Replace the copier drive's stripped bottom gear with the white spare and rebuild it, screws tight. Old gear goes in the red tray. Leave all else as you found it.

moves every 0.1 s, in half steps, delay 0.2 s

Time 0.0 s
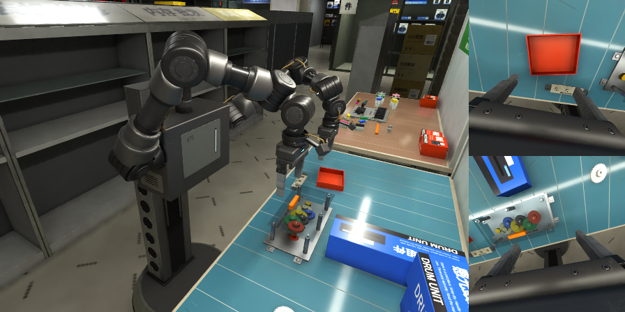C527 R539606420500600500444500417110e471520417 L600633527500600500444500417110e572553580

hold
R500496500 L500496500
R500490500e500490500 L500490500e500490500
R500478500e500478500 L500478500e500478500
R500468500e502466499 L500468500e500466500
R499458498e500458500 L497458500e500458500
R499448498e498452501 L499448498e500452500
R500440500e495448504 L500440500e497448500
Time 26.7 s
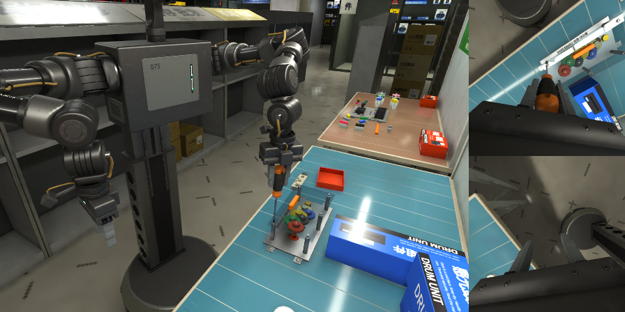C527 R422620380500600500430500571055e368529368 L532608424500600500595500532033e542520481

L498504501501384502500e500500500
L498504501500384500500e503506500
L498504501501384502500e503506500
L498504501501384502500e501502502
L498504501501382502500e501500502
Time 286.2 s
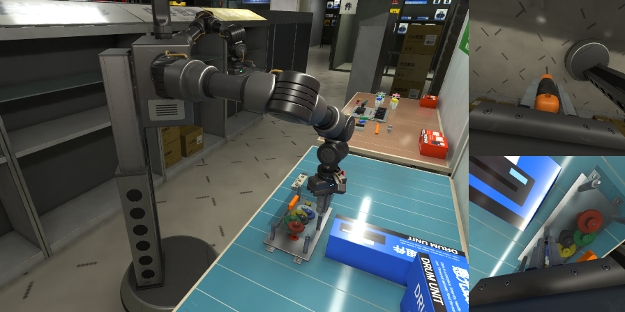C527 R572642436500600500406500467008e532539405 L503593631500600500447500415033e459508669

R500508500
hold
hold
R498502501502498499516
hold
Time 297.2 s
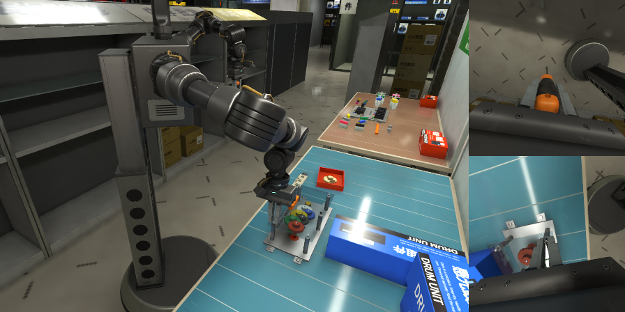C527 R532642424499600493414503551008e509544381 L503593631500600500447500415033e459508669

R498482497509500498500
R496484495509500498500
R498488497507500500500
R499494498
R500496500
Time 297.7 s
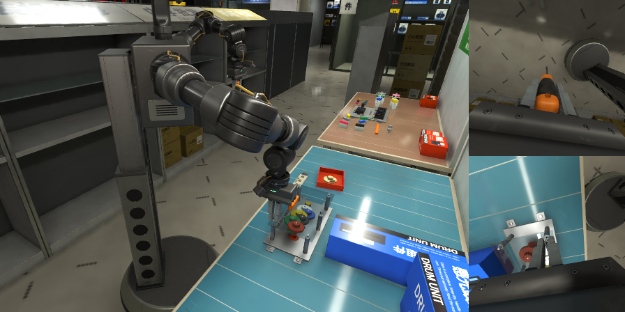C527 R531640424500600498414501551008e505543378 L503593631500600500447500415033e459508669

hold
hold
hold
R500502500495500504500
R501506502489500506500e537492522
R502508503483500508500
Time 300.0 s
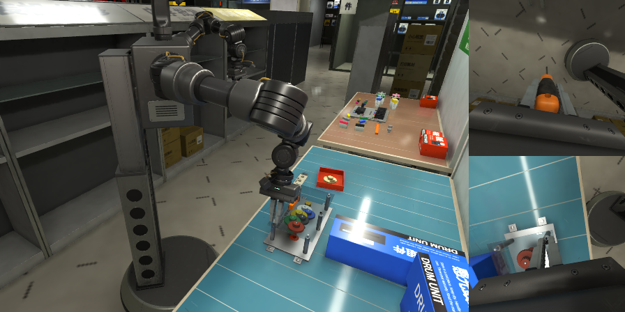C527 R532643425490597479414502551008e523542393 L503593631500600500447500415033e458508669

R496482495523500488500
R494484495525500486500
R495488494524500489500
R498494497517500492500
R500498500509500496500
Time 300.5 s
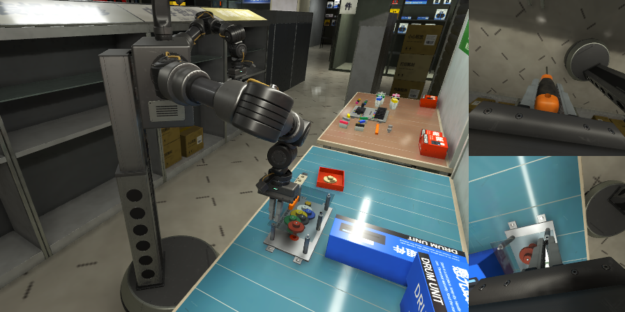C527 R532640424496599490414501551008e511541383 L503593631500600500447500415033e458508669

hold
hold
hold
hold
R499500498
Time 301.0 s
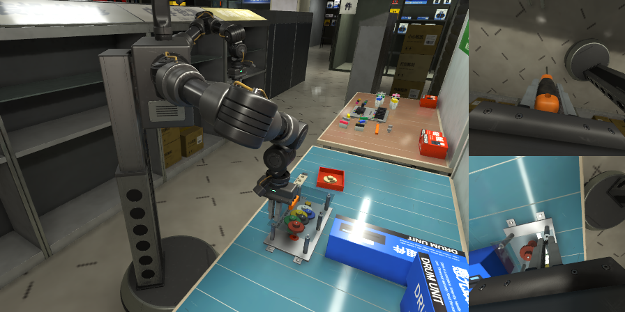C527 R531639424500600500414500551008e504541378 L503593631500600500447500415033e458508669

hold
R500500500498500501500
R501502502495500504500
R501504502489500506500
R502508503484500509500
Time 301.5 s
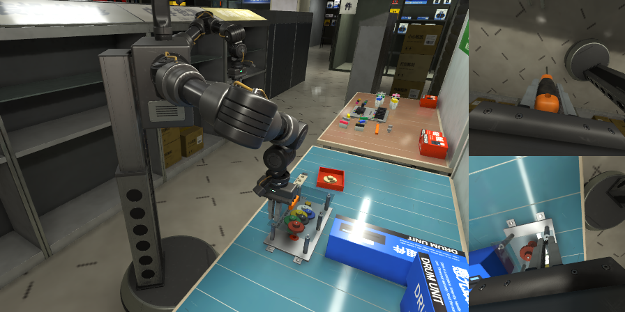C527 R531639424500600499414500551008e505541378 L503593631500600500447500415033e458508669

R504510505482500509500
R504510505482500509500
R502508503485500506500
R501508502491500504500
R500510500
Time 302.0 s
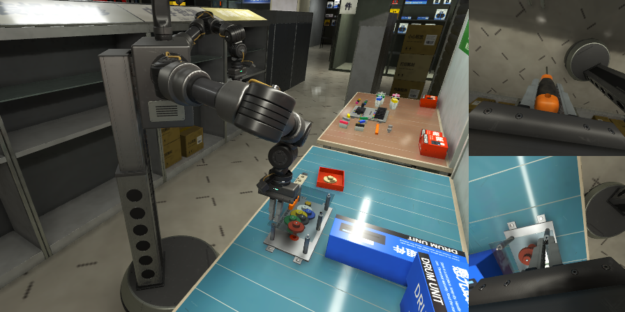C527 R532641424494599489414501551008e515541386 L503593631500600500447500415033e458508669

R500510500
R500508500
R500506500
hold
hold
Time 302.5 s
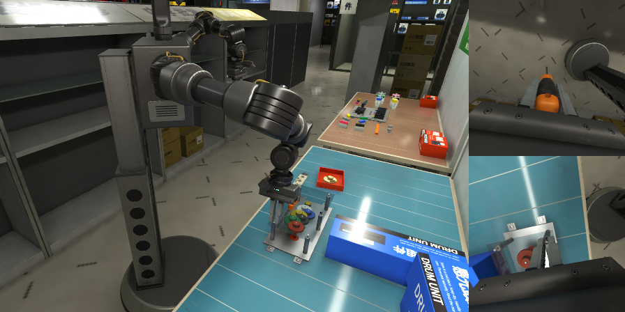C527 R532643425492598483414501551008e519542389 L503593631500600500447500415033e458508669

hold
R500504500
R500502500
R500496500503500500500
R499492498506500498500
R498486497512500493500
R496484495517500490500
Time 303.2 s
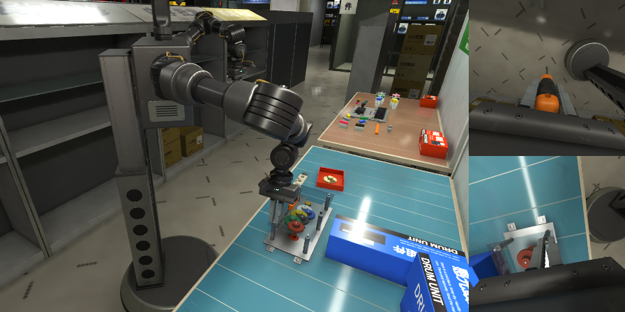C527 R532642425492598484414501551008e519542389 L503593631500600500447500415033e458508669

R495484494522500489500
R494488495520500490500
R498494497512500493500
R500498500508500497500
hold
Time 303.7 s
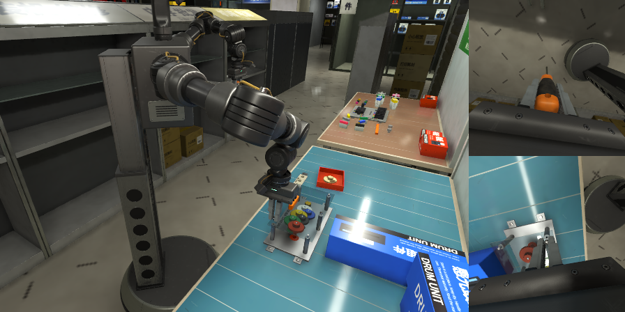C527 R531639424499600497414500551008e507541379 L503593631500600500447500415033e458508669

hold
hold
hold
R500500500496500501500
R501502502492500503500
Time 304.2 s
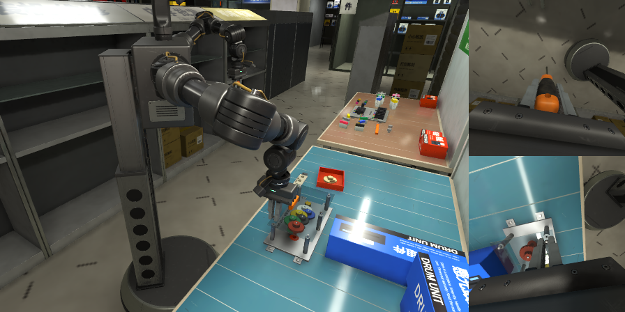C527 R531639424500600500414500551008e504541377 L503593631500600500447500415033e458508669

R502504503486500508500
R502506503483500510500
R502508503480500513500e566492551
R502508503480500513500
R502506503481500512500
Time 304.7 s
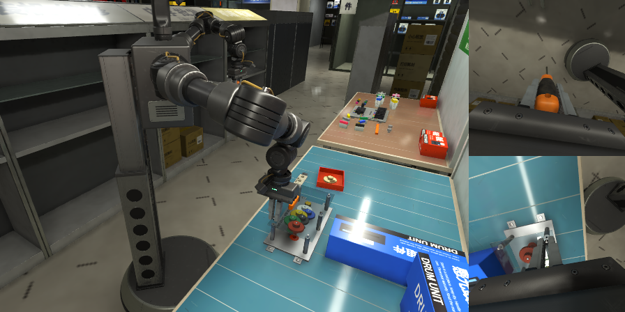C527 R531639424497600494414500551008e511541382 L503593631500600500447500415033e458508669

R500506503482500509500
R500506503489500506500
R500508500495500504500
R502510499498500501500
R502510499
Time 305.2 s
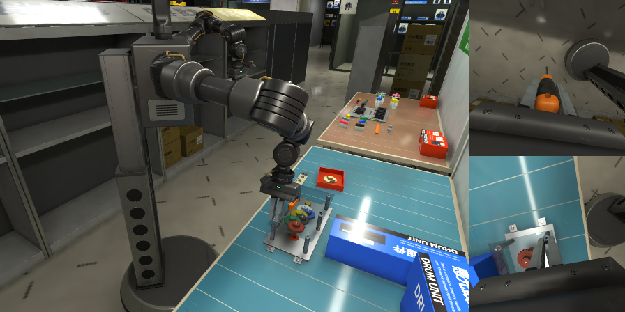C527 R532641425487597478414500551008e523541394 L503593631500600500447500415033e459508669

R500508500
R500506500
hold
hold
R500504500
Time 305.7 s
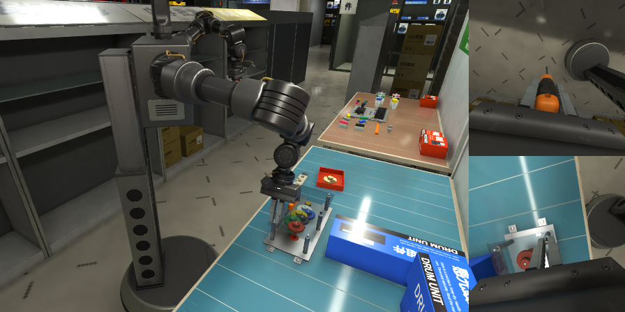C527 R532643425487596477414501551008e524542395 L503593631500600500447500415033e459508669

R500500500
R500496500504500499500
R499490498508500497500
R498484497516500491500
R496484495524500485500
R495486494530500483500
